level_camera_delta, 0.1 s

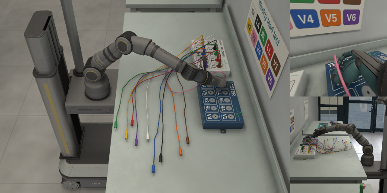R 362 1007 1054, 47 67 58, 78 -1 -62, 6, tips 15 26 91, 18 50 92, 5 38 53. Base. Camera 1917, -1 72 69, 100 1 0

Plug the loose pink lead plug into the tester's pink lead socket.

R494492494501500500505t500497500i500504500m500500502 B500500500
